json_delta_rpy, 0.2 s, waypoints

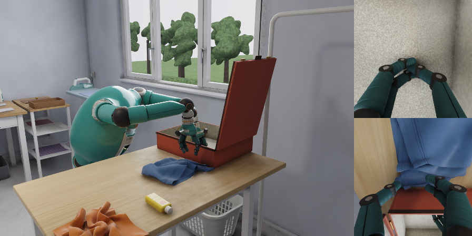R 584 -277 107, 7 7 -99, -88 47 -3, 50, tips 0 -34 145, 12 33 146, -12 33 146. L 598 -64 18, 32 -18 -93, -49 -87 0, 0, tips 0 -5 139, 12 -2 145, -12 10 137. Base. Camera 909 -1606 624, -27 93 -25, 96 28 -1

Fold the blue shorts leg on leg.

{"right": {"position": {"x": 30.5, "y": 1.2, "z": -5.9}, "rotation": {"roll": 0.8, "pitch": 0.8, "yaw": -0.5}, "thumb": {"thumb_x": 0.0, "thumb_y": 0.4, "thumb_z": 0.0}, "index": {"index_x": 0.0, "index_y": -0.4, "index_z": -0.1}, "middle": {"middle_x": 0.0, "middle_y": -0.4, "middle_z": -0.1}}, "left": {"position": {"x": -0.4, "y": 4.0, "z": -22.1}, "rotation": {"roll": 0.9, "pitch": 0.8, "yaw": 0.2}, "thumb": {"thumb_x": 0.0, "thumb_y": 4.0, "thumb_z": 4.0}, "index": {"index_x": 0.0, "index_y": 1.1, "index_z": 0.0}, "middle": {"middle_x": 0.0, "middle_y": -10.0, "middle_z": 8.0}}}
